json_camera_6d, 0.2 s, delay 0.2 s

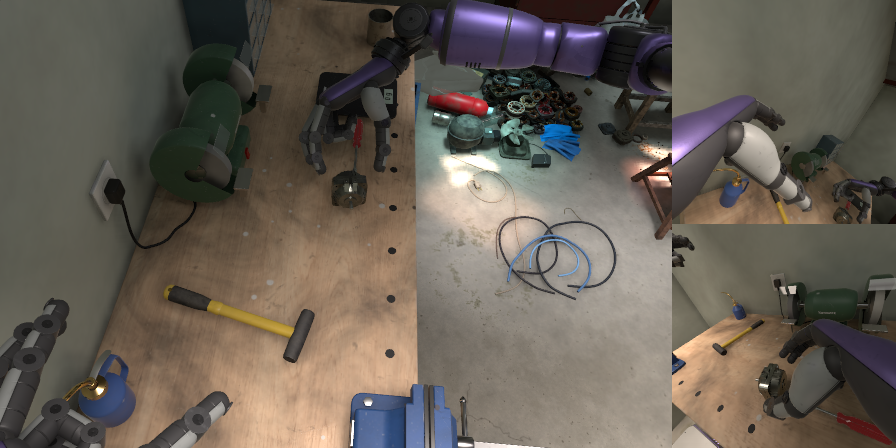R 31 -140 1196, 3 99 16, -100 4 -6, 108, tips 26 15 218, 41 149 220, 11 149 219, -17 70 115, -37 68 104. L -224 157 573, 25 -53 81, 88 47 3, 168, tips 26 19 216, 41 -182 218, 11 -183 219, -17 -70 116, -37 -69 104. Camera 981, 3 -58 -81
{"right": {"position": [0.031, -0.140, 1.196], "rotation": [0.069, 0.161, -0.984, -0.997, 0.041, -0.063], "gripper": 0.108, "thumb": [0.026, 0.015, 0.218], "index": [0.041, 0.149, 0.220], "middle": [0.011, 0.149, 0.219], "ring": [-0.017, 0.070, 0.115], "little": [-0.037, 0.068, 0.104]}, "left": {"position": [-0.224, 0.157, 0.573], "rotation": [0.400, -0.707, -0.583, 0.882, 0.470, 0.035], "gripper": 0.168, "thumb": [0.026, 0.019, 0.216], "index": [0.041, -0.182, 0.218], "middle": [0.011, -0.183, 0.219], "ring": [-0.017, -0.070, 0.116], "little": [-0.037, -0.069, 0.104]}}

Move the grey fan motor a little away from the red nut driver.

{"right": {"position": [0.032, -0.101, 1.199], "rotation": [0.081, 0.164, -0.983, -0.996, 0.045, -0.074], "gripper": 0.108, "thumb": [0.026, 0.014, 0.218], "index": [0.041, 0.149, 0.220], "middle": [0.011, 0.149, 0.219], "ring": [-0.017, 0.070, 0.115], "little": [-0.036, 0.068, 0.104]}, "left": {"position": [-0.224, 0.157, 0.572], "rotation": [0.401, -0.706, -0.583, 0.881, 0.472, 0.035], "gripper": 0.168, "thumb": [0.026, 0.018, 0.216], "index": [0.041, -0.182, 0.218], "middle": [0.010, -0.183, 0.219], "ring": [-0.017, -0.070, 0.116], "little": [-0.037, -0.068, 0.104]}}
